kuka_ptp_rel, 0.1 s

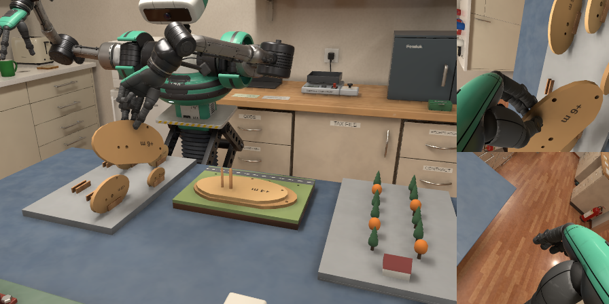R joints 117 86 -63 110 -89 97 -156, 431 -392 323, 0 0 -100, 100 0 0, 96, tips 15 -12 123, 21 106 124, 4 106 125, -13 107 122, -28 104 102. L joints 108 43 -83 73 -60 75 84, 624 152 197, 50 -10 -86, 42 90 14, 2, tips 17 -47 122, 22 -65 126, 4 -64 126, -10 -40 66, -21 -39 60. Torso joints 200. Base. Camera 1371 673 453, -87 -34 -35, -36 93 -2

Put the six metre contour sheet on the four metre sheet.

R: PTP_REL {A1 -0.06, A2 0.01, A3 -0.05, A4 0.07, A5 -0.02, A6 -0.06, A7 0.05}
L: PTP_REL {A1 0.86, A2 3.30, A3 -1.16, A4 4.26, A5 -2.06, A6 -0.13, A7 -3.77}
L: GRIP(0.0)
